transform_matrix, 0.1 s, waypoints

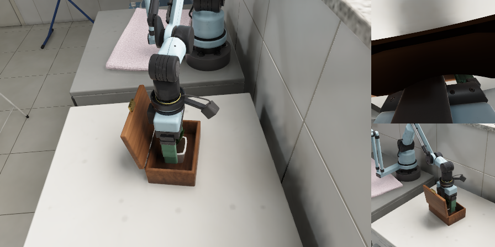R 424 -130 51, 0 0 -100, -98 19 0, 78. Camera 848 -103 555, -69 1 -72, 6 100 -5
matrix: -0.185 -0.983 -0.003 0.424 -0.983 0.185 -0.002 -0.130 0.002 0.002 -1.000 0.051; gripper: 0.078

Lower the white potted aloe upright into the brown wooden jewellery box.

matrix: -0.186 -0.983 -0.002 0.424 -0.983 0.186 -0.003 -0.130 0.003 0.001 -1.000 0.086; gripper: 0.083
